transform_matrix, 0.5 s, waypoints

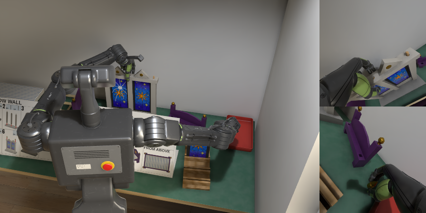R 467 -597 17, 6 1 -100, 99 13 6, 17, tips 15 31 124, 24 63 125, 6 64 125, -10 43 56, -22 42 51. L 629 -129 326, 0 -1 -100, -96 27 0, 48, tips 15 -16 125, 24 -79 125, 6 -78 125, -10 -40 66, -21 -39 59. Base. Camera -905 -167 1385, 77 -6 -64, -7 -100 1
right matrix: -0.130 0.990 0.063 0.467 0.992 0.129 0.011 -0.597 0.003 0.064 -0.998 0.017; gripper: 0.017; thumb: 0.015 0.031 0.124; index: 0.024 0.063 0.125; middle: 0.006 0.064 0.125; ring: -0.010 0.043 0.056; little: -0.022 0.042 0.051
left matrix: -0.274 -0.962 -0.001 0.629 -0.962 0.274 -0.007 -0.129 0.007 -0.001 -1.000 0.326; gripper: 0.048; thumb: 0.015 -0.016 0.125; index: 0.024 -0.079 0.125; middle: 0.006 -0.078 0.125; ring: -0.010 -0.040 0.066; little: -0.021 -0.039 0.059
base: 0.000 0.000 0.000

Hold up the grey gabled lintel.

right gripper: 0.035; thumb: 0.015 0.022 0.124; index: 0.023 0.071 0.126; middle: 0.006 0.072 0.125; ring: -0.010 0.041 0.064; little: -0.021 0.040 0.057
left matrix: -0.274 -0.962 0.000 0.630 -0.962 0.274 -0.006 -0.129 0.005 -0.002 -1.000 0.326; gripper: 0.033; thumb: 0.015 -0.027 0.125; index: 0.024 -0.070 0.125; middle: 0.006 -0.069 0.125; ring: -0.010 -0.040 0.065; little: -0.022 -0.040 0.059
